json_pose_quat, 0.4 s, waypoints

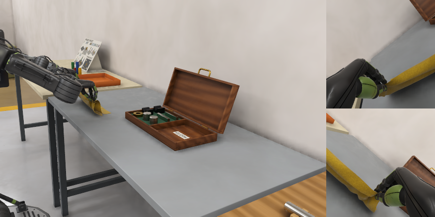R 484 -67 89, 40 5 -92, 91 13 40, 0, tips 13 42 125, 23 51 126, 2 49 126, -12 47 121, -28 49 109. L 480 179 102, 40 0 -92, -92 0 -40, 0, tips 16 -41 125, 22 -54 126, 5 -51 125, -12 -47 122, -28 -49 109. Base. Camera -63 -1556 522, 53 79 -29, 84 -55 4
{"right": {"position": [0.484, -0.067, 0.089], "rotation": [0.136, 0.640, 0.741, 0.154], "gripper": 0.000, "thumb": [0.013, 0.042, 0.125], "index": [0.023, 0.051, 0.126], "middle": [0.002, 0.049, 0.126], "ring": [-0.012, 0.047, 0.121], "little": [-0.028, 0.049, 0.109]}, "left": {"position": [0.480, 0.179, 0.102], "rotation": [0.142, -0.693, 0.692, -0.144], "gripper": 0.000, "thumb": [0.016, -0.041, 0.125], "index": [0.022, -0.054, 0.126], "middle": [0.005, -0.051, 0.125], "ring": [-0.012, -0.047, 0.122], "little": [-0.028, -0.049, 0.109]}, "base": [0.000, 0.000, 0.000]}

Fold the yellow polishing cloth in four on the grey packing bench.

{"right": {"position": [0.474, -0.067, 0.081], "rotation": [0.141, 0.639, 0.739, 0.162], "thumb": [0.021, 0.085, 0.098], "index": [0.017, 0.025, 0.112], "middle": [0.006, 0.036, 0.119]}, "left": {"position": [0.470, 0.179, 0.092], "rotation": [0.147, -0.692, 0.691, -0.151], "thumb": [0.022, -0.084, 0.099], "index": [0.018, -0.027, 0.113], "middle": [0.005, -0.040, 0.119]}}
